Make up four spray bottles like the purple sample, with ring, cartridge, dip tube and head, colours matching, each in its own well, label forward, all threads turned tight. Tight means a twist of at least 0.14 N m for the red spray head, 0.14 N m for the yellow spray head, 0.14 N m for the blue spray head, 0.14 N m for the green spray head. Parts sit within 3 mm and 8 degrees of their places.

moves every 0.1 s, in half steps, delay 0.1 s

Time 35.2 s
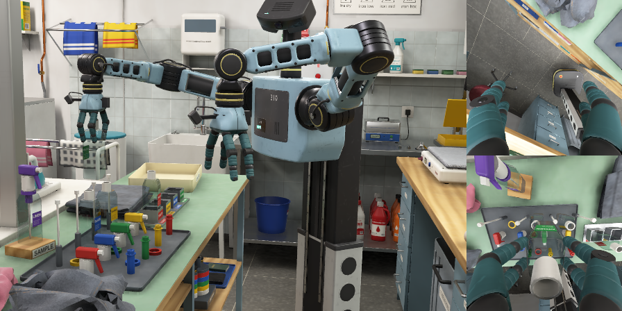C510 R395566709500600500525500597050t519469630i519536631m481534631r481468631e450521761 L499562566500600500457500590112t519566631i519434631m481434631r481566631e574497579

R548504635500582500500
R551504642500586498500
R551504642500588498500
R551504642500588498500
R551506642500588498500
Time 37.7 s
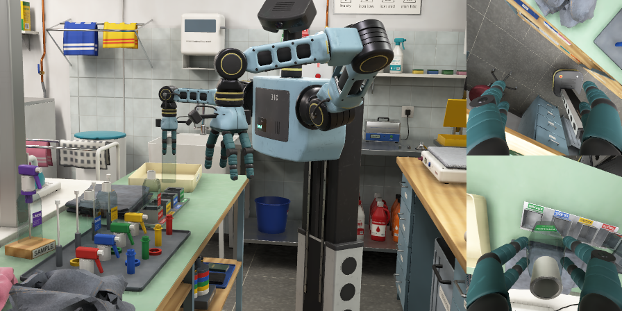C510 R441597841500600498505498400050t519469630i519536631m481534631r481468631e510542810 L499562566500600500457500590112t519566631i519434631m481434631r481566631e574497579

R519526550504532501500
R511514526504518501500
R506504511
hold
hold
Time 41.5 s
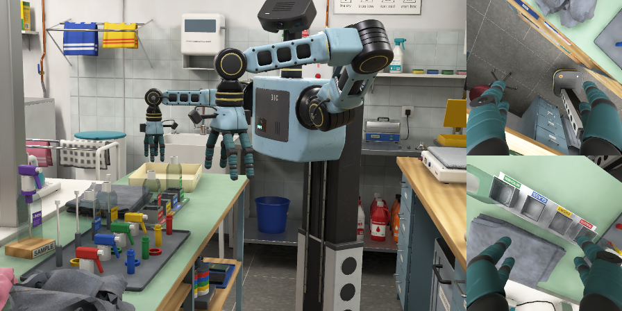C510 R428597807500600501535501406098t519443631i519557631m481557631r481443631e504541809 L499562566500600500457500590112t519566631i519434631m481434631r481566631e573497579

R450498353498452500500
R450500353498452500500
R450500353498452502500
R448500352498454502500
R450498353498454502500
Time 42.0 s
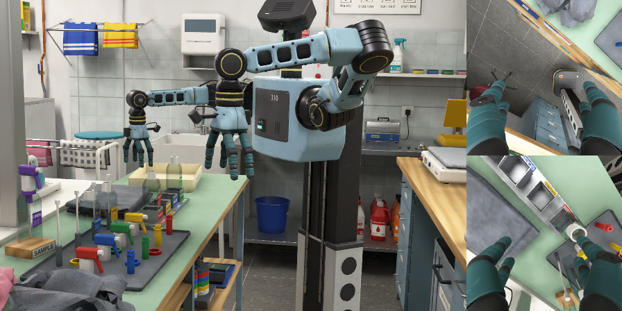C510 R417598778501600501563500423098t519443631i519557631m481557631r481443631e488538805 L499562566500600500457500590112t519566631i519434631m481434631r481566631e574497579

R450498353498454502500
R450498353498452502500e400482427
R449500354498452502500e401480417 Le498494500
R451502359498454502500
R459506379500462502500
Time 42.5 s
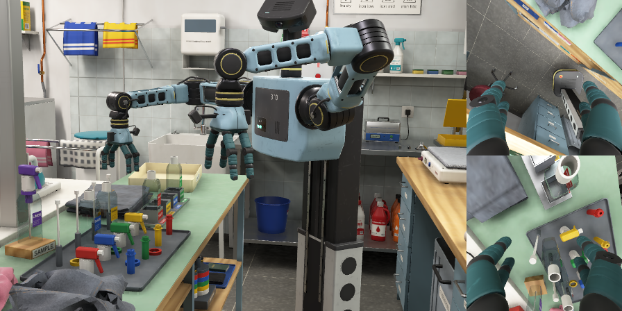C510 R406598749501600500585500447098t519443631i519557631m481557631r481443631e469535793 L499562566500600500457500590112t519566631i519434631m481434631r481566631e574496579

R469506405500470502500
R481508440
R490506468498490502500
hold
hold
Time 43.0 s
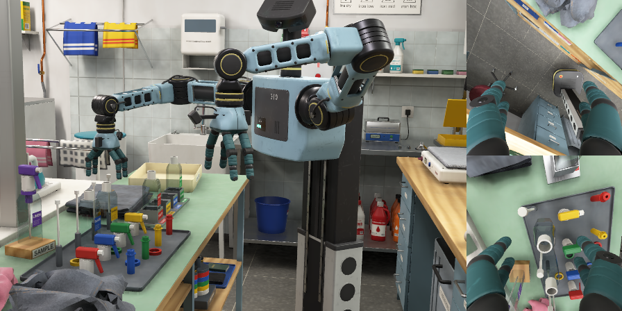C510 R400599731501600500593500464098t519443631i519557631m481557631r481443631e458534780 L499562566500600500457500590112t519566631i519434631m481434631r481566631e574496579

hold
hold
R502510500t500506500i500495500m500495500r500506500
R502522500t500512500i500489500m500489500r500512500
R502546500t500512500m500489500
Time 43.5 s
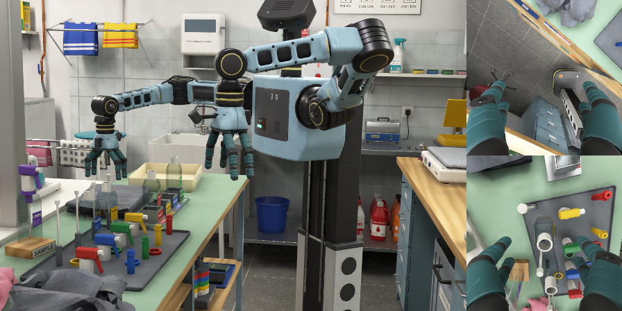C510 R399600730500600499594500465096t519444631i519556632m481556631r481444631e457534780 L499562566500600500457500590112t519566631i519434631m481434631r481566631e574496579

R504568501502502500500t500511500i500489500m500489500r500511500
R504590501t500512500i500490500m500489500r500511500
R504596501t500512500i500489500m500489500r500512500
R504578501500502502500t500512500i500489500m500489500r500512500
R504552503t500505500i500489500m500489500r500512500
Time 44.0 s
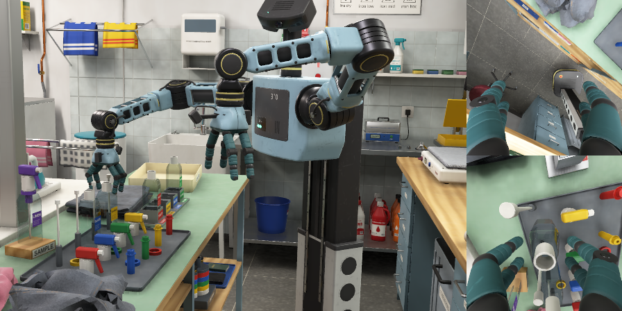C510 R400613730501600500593500464062t519463631i519541632m481540631r481460631e456538778 L499562566500600500457500590112t519566631i519434631m481434631r481566631e574496579

R504526501t500505500i500494500m500495500r500505500
R504514501t500502500i500499500m500498500r500501500
Rt500509498i500490498m500489498r500511498
Rt500515496i500480495m500479495r500521495
Rt500519495i500473493m500473493r500527492
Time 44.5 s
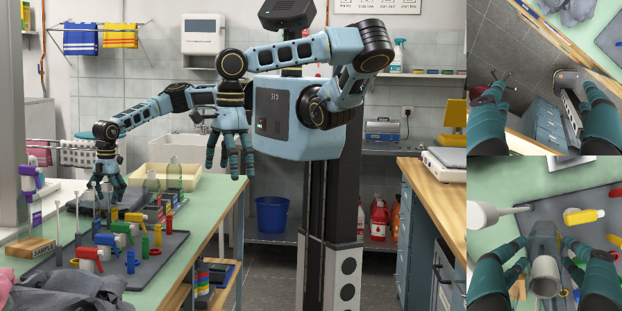C510 R400620730500600500593500463052t519467631i519536632m481535631r481467631e455540777 L499562566500600500457500590112t519566631i519434631m481434631r481566631e574496579

Rr500525493
R502498500t500517496
R502484500
R502464500e503482507
R502428500
R506400503
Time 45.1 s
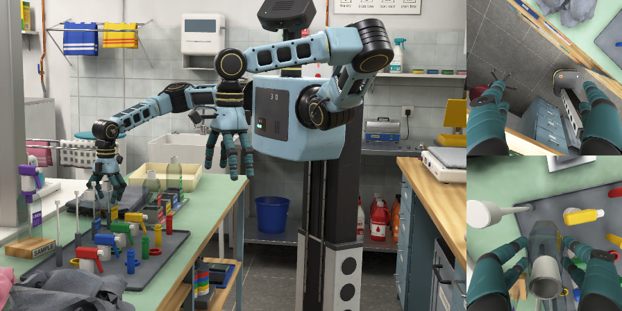C510 R399618730500600500593500463050t519469630i519535631m481534631r481468631e456539777 L499562566500600500457500590112t519566631i519434631m481434631r481566631e574496579

R518384513
R532382526500498498500
R551386544500494498500
R564390559500492498500
R574392571500492498500
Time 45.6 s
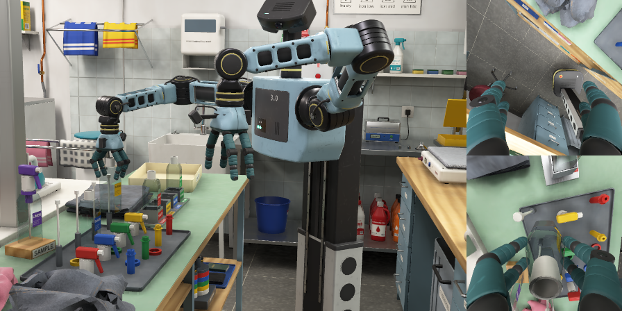C510 R403598733499600500593501464050t519469630i519535631m481534631r481468631e461534784 L499562566500600500457500590112t519566631i519434631m481434631r481566631e574497579

R577392577500492498500
R576394583500492498500
R573400589500490498500
R573420601500490498500
R572444615503490496500
